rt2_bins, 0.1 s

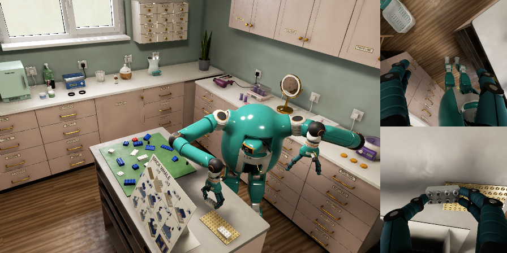R 483 -256 73, 0 1 -100, 63 78 1, 58, tips 0 -38 145, 12 36 146, -12 36 146. L 399 183 266, 0 0 -100, 0 -100 0, 126, tips 0 75 145, 12 -74 147, -12 -74 147. Base. Camera 1511 -339 1105, -86 -4 -50, -8 100 5

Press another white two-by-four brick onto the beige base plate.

0 145 142 128 128 129 124 169 128 128 128 128 128 128 128 128 128 128 128 128 128 128 128 0 128 128 128 128 128 128 128 128 128 128 128 128
